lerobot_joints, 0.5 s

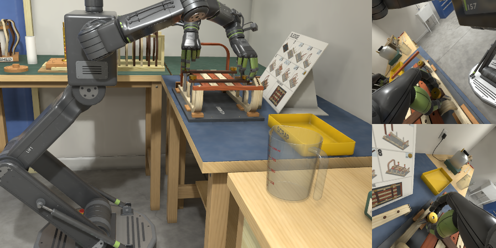R joints 115 5 -120 68 93 -98 124, 575 -104 971, 0 0 -100, 34 -94 0, 27, tips 16 26 124, 24 68 125, 6 69 125, -10 42 56, -22 42 51. L joints 96 44 -84 112 117 -66 -33, 374 61 972, 0 1 -100, 17 99 1, 27, tips 15 -26 124, 24 -67 125, 6 -68 125, -10 -43 56, -22 -42 50. Torso joints 344. Base. Camera 120 -1477 1264, 16 93 -33, 99 -16 4
{"right_j1.pos": 114.5, "right_j2.pos": 5.0, "right_j3.pos": -119.5, "right_j4.pos": 67.8, "right_j5.pos": 92.9, "right_j6.pos": -97.6, "right_j7.pos": 124.3, "right_grip.pos": 28, "right_thumb_x.pos": 15.5, "right_thumb_y.pos": 26.0, "right_thumb_z.pos": 124.3, "right_index_x.pos": 24.4, "right_index_y.pos": 67.6, "right_index_z.pos": 125.3, "right_middle_x.pos": 6.4, "right_middle_y.pos": 68.5, "right_middle_z.pos": 125.4, "right_ring_x.pos": -10.4, "right_ring_y.pos": 42.4, "right_ring_z.pos": 55.9, "right_little_x.pos": -22.2, "right_little_y.pos": 41.5, "right_little_z.pos": 50.7, "left_j1.pos": 96.0, "left_j2.pos": 43.6, "left_j3.pos": -84.4, "left_j4.pos": 112.2, "left_j5.pos": 117.1, "left_j6.pos": -66.0, "left_j7.pos": -33.2, "left_grip.pos": 28, "left_thumb_x.pos": 14.7, "left_thumb_y.pos": -25.8, "left_thumb_z.pos": 124.4, "left_index_x.pos": 23.9, "left_index_y.pos": -67.1, "left_index_z.pos": 125.0, "left_middle_x.pos": 6.5, "left_middle_y.pos": -67.7, "left_middle_z.pos": 125.3, "left_ring_x.pos": -10.0, "left_ring_y.pos": -43.3, "left_ring_z.pos": 55.9, "left_little_x.pos": -22.1, "left_little_y.pos": -42.0, "left_little_z.pos": 50.5, "t1.pos": 343.6, "forward.pos": 0.0, "left.pos": 0.0, "turn_left.pos": 0.0}

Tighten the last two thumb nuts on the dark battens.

{"right_j1.pos": 118.4, "right_j2.pos": 21.5, "right_j3.pos": -117.7, "right_j4.pos": 91.5, "right_j5.pos": 78.4, "right_j6.pos": -72.3, "right_j7.pos": 91.8, "right_grip.pos": 35, "right_thumb_x.pos": 15.3, "right_thumb_y.pos": 22.5, "right_thumb_z.pos": 124.3, "right_index_x.pos": 23.4, "right_index_y.pos": 70.4, "right_index_z.pos": 125.3, "right_middle_x.pos": 6.3, "right_middle_y.pos": 70.5, "right_middle_z.pos": 125.5, "right_ring_x.pos": -10.3, "right_ring_y.pos": 40.2, "right_ring_z.pos": 65.0, "right_little_x.pos": -21.7, "right_little_y.pos": 40.3, "right_little_z.pos": 56.9, "left_j1.pos": 109.0, "left_j2.pos": 47.0, "left_j3.pos": -95.8, "left_j4.pos": 131.0, "left_j5.pos": 82.3, "left_j6.pos": -57.6, "left_j7.pos": 39.5, "left_grip.pos": 34, "left_thumb_x.pos": 14.6, "left_thumb_y.pos": -24.0, "left_thumb_z.pos": 124.5, "left_index_x.pos": 23.8, "left_index_y.pos": -69.4, "left_index_z.pos": 124.9, "left_middle_x.pos": 6.5, "left_middle_y.pos": -70.2, "left_middle_z.pos": 125.3, "left_ring_x.pos": -9.9, "left_ring_y.pos": -41.5, "left_ring_z.pos": 62.5, "left_little_x.pos": -21.2, "left_little_y.pos": -39.9, "left_little_z.pos": 56.2, "t1.pos": 343.7, "forward.pos": 0.0, "left.pos": 0.0, "turn_left.pos": 0.0}
